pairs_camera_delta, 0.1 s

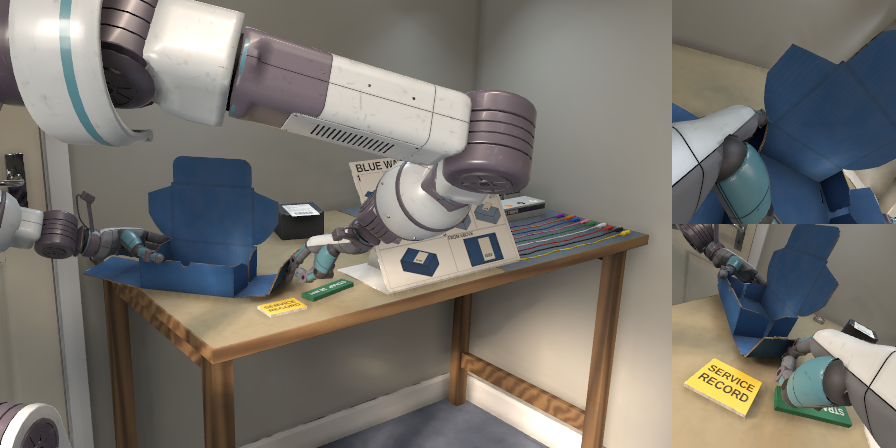R -44 143 1515, -24 92 31, -57 -39 73, 0, tips 44 96 117, 40 135 150, 7 50 80. L -363 72 1619, 94 34 -6, -9 5 -99, 119, tips 23 32 141, 30 -149 140, 6 -149 142. Base. Camera 557, 1 -96 -26

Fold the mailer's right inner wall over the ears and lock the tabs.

R: position x=-12 y=-29 z=+4 rotation rx=-0.3 ry=-4.0 rz=-6.4 thumb thumb_x=+1 thumb_y=+0 thumb_z=+1 index index_x=+0 index_y=+1 index_z=-1 middle middle_x=+0 middle_y=+0 middle_z=+0 | L: position x=+2 y=+10 z=+3 rotation rx=+3.3 ry=+1.3 rz=-1.8 thumb thumb_x=-20 thumb_y=-2 thumb_z=-2 index index_x=+0 index_y=+2 index_z=+1 middle middle_x=+0 middle_y=+0 middle_z=+0 | base forward=+0 left=+0 turn_left=+0.0
